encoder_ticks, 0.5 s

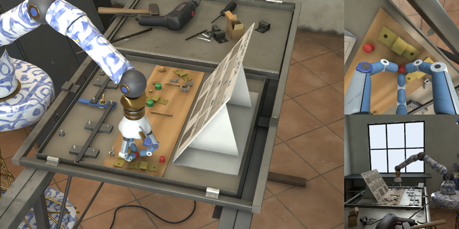R joints 15 47 -4 75 4 58 150, 601 -172 917, 1 0 -100, -99 -17 -1, 17, tips 0 -17 131, 14 8 131, -14 8 131. Torso joints 542. Base. Camera 1014 -1362 2024, -20 77 -61, 97 26 1
2222,2580,2001,2899,2092,2707,3758,17,0,-17,131,14,8,131,-14,8,131,542,0,0,2048

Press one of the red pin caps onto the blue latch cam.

2222,2584,2001,2901,2093,2699,3758,16,0,-15,133,13,7,133,-13,8,132,542,0,0,2048
